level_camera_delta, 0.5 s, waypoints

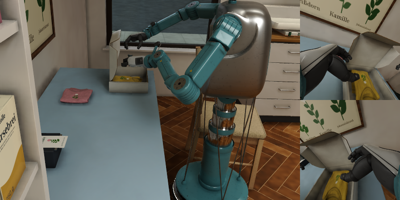R -81 524 1803, -13 47 -87, -99 0 15, 56, tips 15 12 124, 21 82 125, 4 82 125. L -68 525 1501, -21 47 86, 97 0 23, 56, tips 15 -12 124, 21 -82 125, 4 -82 125. Base. Camera 710, 2 44 90, 100 -5 0

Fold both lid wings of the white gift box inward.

R494486510500522500516t500490500i500510500m500510500 L494486490500478500515t500510500i500490500m500490500
